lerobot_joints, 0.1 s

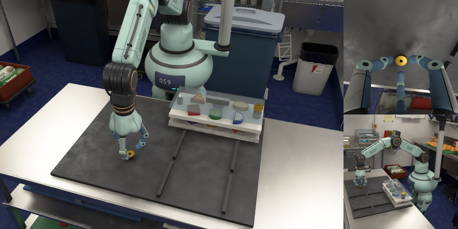R joints -3 51 63 0 61 -66, 638 38 52, -1 0 -100, 35 94 0, 41, tips 0 -28 147, 25 14 146, -25 14 146. Torso joints 314. Base. Camera 1255 361 711, -76 -23 -61, -29 96 0
{"j1.pos": -3.4, "j2.pos": 51.4, "j3.pos": 63.4, "j4.pos": -0.4, "j5.pos": 60.9, "j6.pos": -65.7, "grip.pos": 29, "thumb_x.pos": 0.0, "thumb_y.pos": -28.3, "thumb_z.pos": 146.6, "index_x.pos": 25.1, "index_y.pos": 14.3, "index_z.pos": 146.4, "middle_x.pos": -24.6, "middle_y.pos": 14.4, "middle_z.pos": 146.5, "t1.pos": 314.3, "forward.pos": 0.0, "left.pos": 0.0, "turn_left.pos": 0.0}

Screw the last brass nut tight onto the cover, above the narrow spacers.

{"j1.pos": -3.5, "j2.pos": 52.1, "j3.pos": 63.3, "j4.pos": -0.4, "j5.pos": 60.4, "j6.pos": -67.6, "grip.pos": 29, "thumb_x.pos": 0.0, "thumb_y.pos": -28.0, "thumb_z.pos": 145.9, "index_x.pos": 24.9, "index_y.pos": 14.3, "index_z.pos": 146.5, "middle_x.pos": -23.9, "middle_y.pos": 15.2, "middle_z.pos": 146.7, "t1.pos": 314.3, "forward.pos": 0.0, "left.pos": 0.0, "turn_left.pos": 0.0}
